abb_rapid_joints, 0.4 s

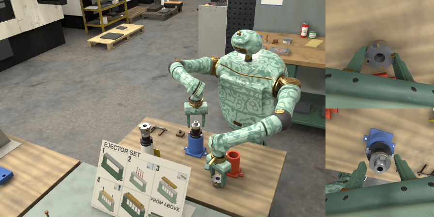R joints 118 10 -96 79 -110 111 -13, 521 -12 176, 0 -1 -100, 72 -70 1, 61. L joints 103 26 -104 61 -111 95 -3, 635 219 33, 1 2 -100, -16 -99 -2, 56. Torso joints 260. Base. Camera 1471 815 1035, -57 -64 -52, -72 69 -6
T_ROB_R: MoveAbsJ [117.5,10.1,-95.8,79.4,-109.6,110.9,-13.2], vmax, fine, tool0;
T_ROB_R: g_MoveTo 61.1;
T_ROB_L: MoveAbsJ [103.1,25.8,-104.4,61.3,-111.4,94.6,-2.7], vmax, fine, tool0;
T_ROB_L: g_MoveTo 55.8;
Set_torso [260.2];
Set_base [0.0,0.0,0.0];

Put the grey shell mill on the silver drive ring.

T_ROB_R: MoveAbsJ [122.0,10.6,-95.0,77.9,-107.9,114.8,-12.9], vmax, fine, tool0;
T_ROB_L: MoveAbsJ [108.5,25.7,-104.3,66.1,-110.7,99.2,-3.8], vmax, fine, tool0;
T_ROB_L: g_MoveTo 45.7;
